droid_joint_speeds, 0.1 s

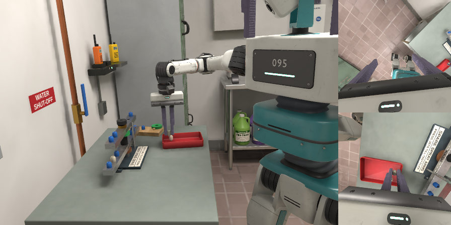R joints 115 106 -115 130 84 -93 141, 271 -437 68, 0 0 -100, 90 -44 0, 16. L joints 155 31 -119 80 141 -110 60, 381 206 456, 0 -1 -100, 29 -96 0, 128. Torso joints 364. Base. Camera 787 524 459, -46 -85 -27, -87 49 -6

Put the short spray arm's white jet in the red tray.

[-0.20, -0.03, -0.23, 0.03, -0.25, 0.33, 0.16, 1.00, 0.01, 0.01, 0.00, 0.01, 0.00, 0.00, 0.00, 0.00, 0.000, 0.000, 0.000, 0.00]
